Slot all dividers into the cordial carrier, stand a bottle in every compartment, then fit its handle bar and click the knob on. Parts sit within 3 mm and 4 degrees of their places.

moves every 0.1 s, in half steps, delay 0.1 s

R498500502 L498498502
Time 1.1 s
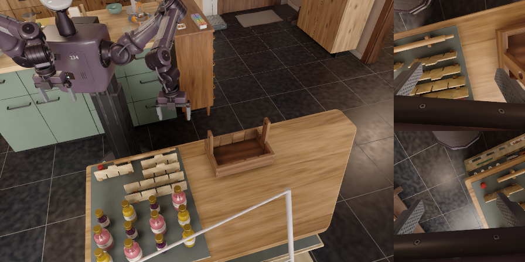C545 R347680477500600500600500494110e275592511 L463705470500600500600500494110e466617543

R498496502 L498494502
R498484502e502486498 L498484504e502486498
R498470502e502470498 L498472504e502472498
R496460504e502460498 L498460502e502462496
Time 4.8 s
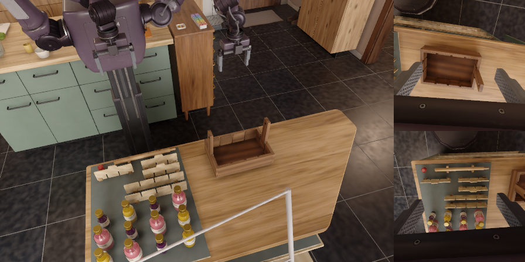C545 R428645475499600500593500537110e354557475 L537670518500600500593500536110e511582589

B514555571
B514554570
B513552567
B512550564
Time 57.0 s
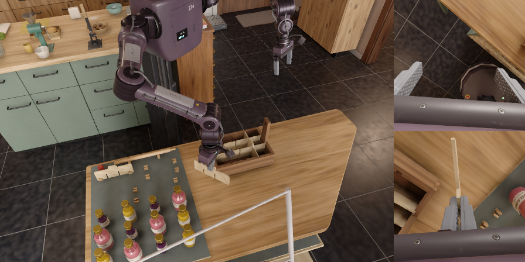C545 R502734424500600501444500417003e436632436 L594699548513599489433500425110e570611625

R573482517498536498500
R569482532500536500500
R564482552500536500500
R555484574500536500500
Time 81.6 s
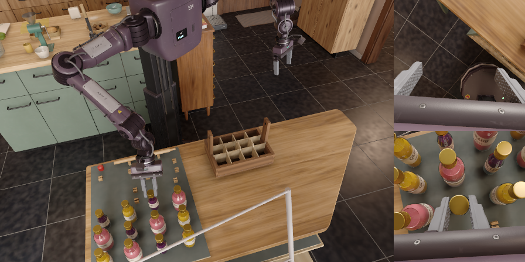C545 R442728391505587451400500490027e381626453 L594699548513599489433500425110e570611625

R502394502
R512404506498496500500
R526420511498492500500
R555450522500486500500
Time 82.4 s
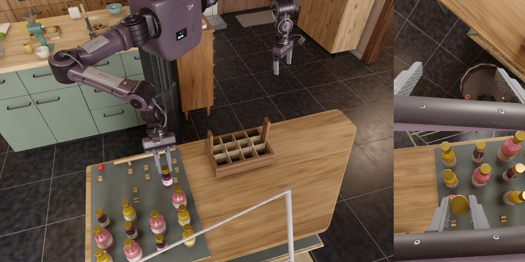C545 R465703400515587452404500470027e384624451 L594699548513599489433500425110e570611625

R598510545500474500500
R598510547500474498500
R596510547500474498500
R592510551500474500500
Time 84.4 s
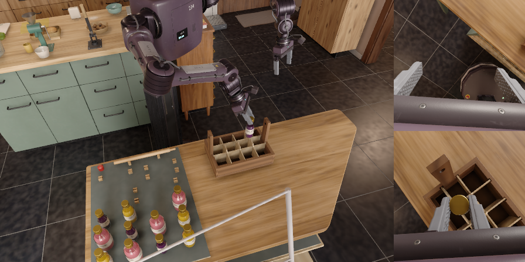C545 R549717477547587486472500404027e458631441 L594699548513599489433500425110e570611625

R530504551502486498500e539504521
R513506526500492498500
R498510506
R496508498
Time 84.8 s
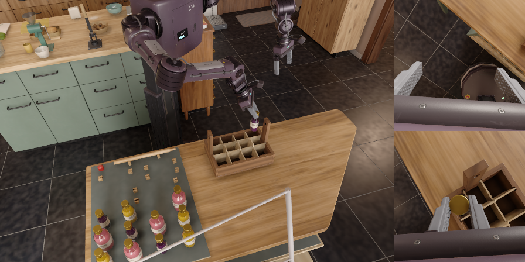C545 R554719486549587491481500402027e467632445 L594699548513599489433500425110e570611625

R496502498
hold
hold
hold
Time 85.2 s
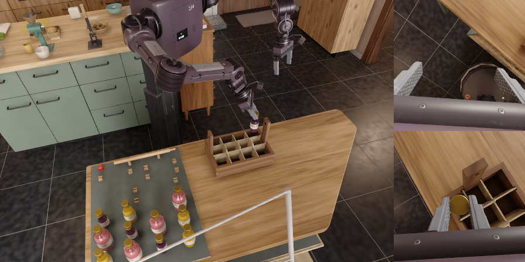C545 R554720486549587491481500402027e467632445 L594699548513599489433500425110e570611625

hold
R494496498
hold
R496498498
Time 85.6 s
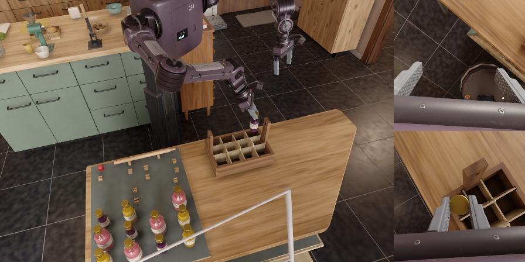C545 R554720486549587491481500402027e467632445 L594699548513599489433500425110e570611625

hold
hold
hold
R496510500
R498522502
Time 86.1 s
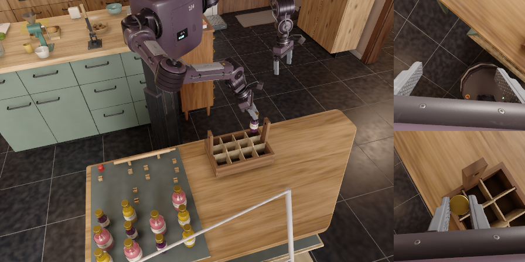C545 R554720486549587491481500402027e467632445 L594699548513599489433500425110e570611625

R498528502500500498500
R498532502
R496538500
R496540500
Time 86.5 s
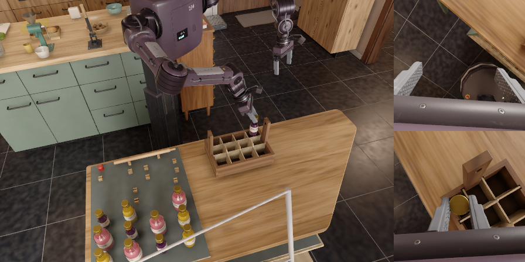C545 R554726486549587490481500402027e468636446 L594699548513599489433500425110e570611625

R496546500
R496548500
R496544500
R496534500
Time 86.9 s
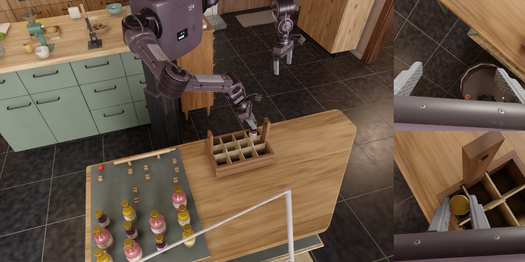C545 R554737486549587490481500402027e469641448 L594699548513599489433500425110e570611625

R496518500
hold
hold
hold
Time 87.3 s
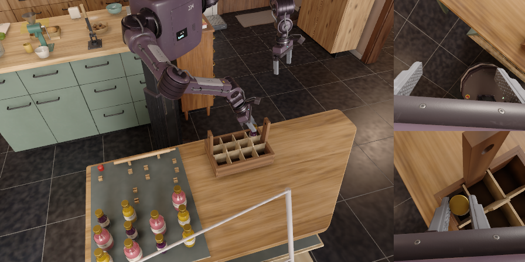C545 R554740486550586490481500402027e469643449 L594699548513599489433500425110e570611625

R494510496502500504500
R492510494
R492510494
hold
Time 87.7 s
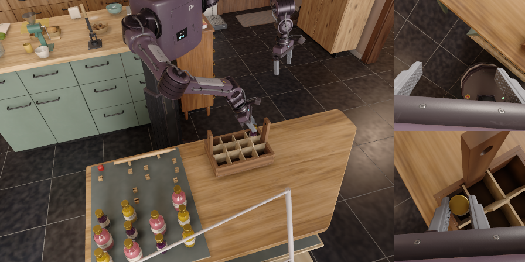C545 R555740486550586491481501402027e469643448 L594699548513599489433500425110e570611625

R492510496500500504500
hold
R492510496
hold
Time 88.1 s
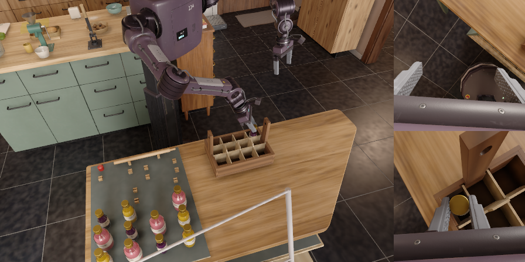C545 R555740486550586492481501402027e468643448 L594699548513599489433500425110e570611625

R490514494
R488516492498500504500
R488520492
R490524492
hold
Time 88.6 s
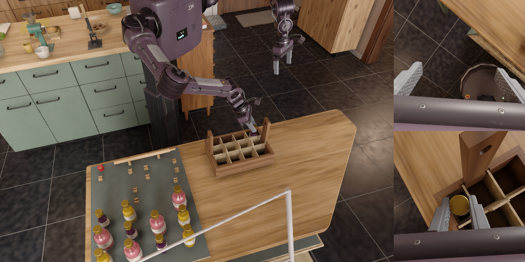C545 R555740486550586492481501402027e468643448 L594699548513599489433500425110e570611625

hold
hold
R490524492498500504515
hold
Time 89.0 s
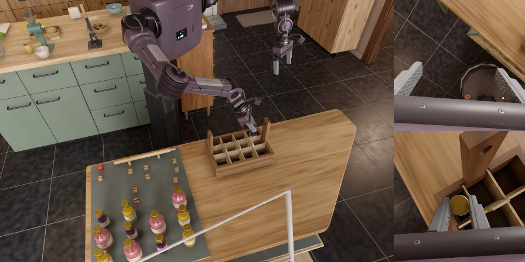C545 R555740486550586492481501402027e468643448 L594699548513599489433500425110e570611625

hold
hold
hold
hold
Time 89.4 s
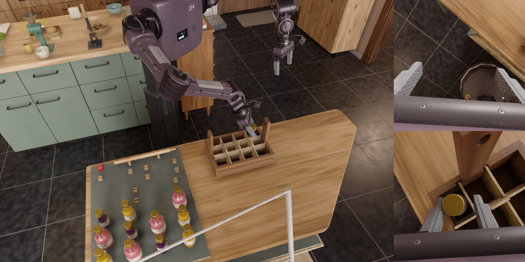C545 R554744485548587491481500402042e469644449 L595700548513599489433500425110e570611625

R494480502
R496454500
R496438496500502500500
R494436490
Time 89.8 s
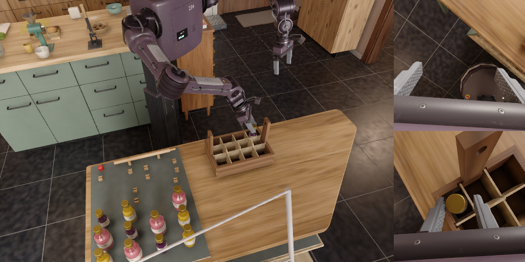C545 R554737485548587491481500402042e468642448 L594699548513599489433500425110e570611626

R481450471500508502500
R462472441500516500500e463474475
R445492418500520500500e445482472
R439498406500522500500
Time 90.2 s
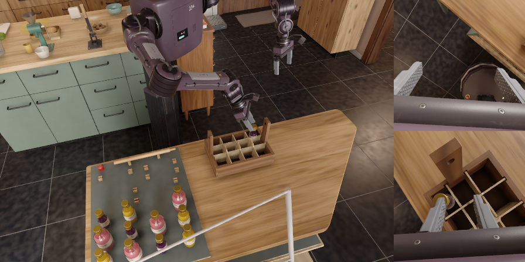C545 R547729473547587486471500404042e458635441 L594699548513599489433500425110e570611625

R437500404498524500500
R437500404498524500500
R439500406500524500500
R439500406500524500500
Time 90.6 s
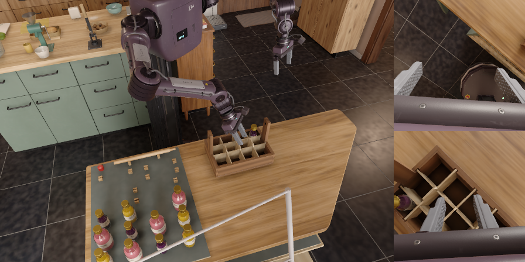C545 R535729454544587478456499410042e446634437 L594699548513599489433500425110e570611625

R437502406498524500500e440488490
R437500404498524500500e448486496
R437500404500524500500
R437500406500524500500
